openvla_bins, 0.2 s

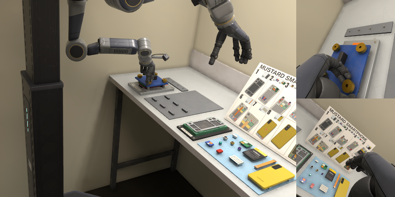R 247 -123 1036, -10 90 42, 85 -14 51, 96, tips 15 -12 123, 21 106 124, 4 106 125, -13 107 122, -28 104 102. L 3 -87 1665, -10 90 42, -24 39 -89, 29, tips 15 -24 125, 24 -69 125, 6 -69 125, -10 -40 66, -22 -39 59. Base. Camera 679, 10 -90 -42

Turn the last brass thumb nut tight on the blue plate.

128 128 128 128 128 128 255 128 128 128 128 128 128 128 128 128 128 128 128 128 128 128 128 128 128 137 52 92 79 128 128 128 128 128 128 128 128 128 128 128 128 128 128 128 128 128 128
